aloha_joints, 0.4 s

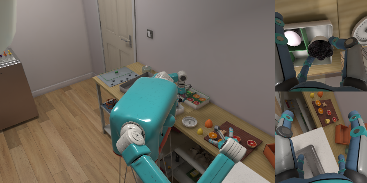R joints 59 44 -22 106 105 -85 67, 425 -96 410, -5 77 -64, 100 3 -4, 126, tips 0 -73 123, 72 0 123, 0 72 123, -72 0 123. L joints -48 36 49 122 63 -103 157, 50 588 115, -2 -5 -100, 100 1 -2, 46, tips 0 30 123, 87 0 116, 0 -30 123, -87 0 115. Torso joints 525. Base. Camera 368 -912 1172, -35 77 -54, 92 40 -3
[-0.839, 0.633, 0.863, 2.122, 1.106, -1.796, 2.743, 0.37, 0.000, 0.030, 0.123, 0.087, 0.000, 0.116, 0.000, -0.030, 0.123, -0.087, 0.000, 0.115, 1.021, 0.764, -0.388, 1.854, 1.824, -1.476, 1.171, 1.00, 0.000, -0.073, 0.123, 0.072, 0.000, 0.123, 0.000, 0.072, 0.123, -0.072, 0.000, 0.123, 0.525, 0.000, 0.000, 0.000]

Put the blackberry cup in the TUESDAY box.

[-0.849, 0.589, 0.841, 2.090, 1.074, -1.769, 2.749, 0.25, 0.000, 0.027, 0.122, 0.087, 0.000, 0.116, 0.000, -0.026, 0.123, -0.087, 0.000, 0.115, 1.021, 0.765, -0.388, 1.855, 1.825, -1.476, 1.172, 1.00, 0.000, -0.073, 0.123, 0.072, 0.000, 0.123, 0.000, 0.072, 0.123, -0.072, 0.000, 0.123, 0.525, 0.000, 0.000, 0.000]
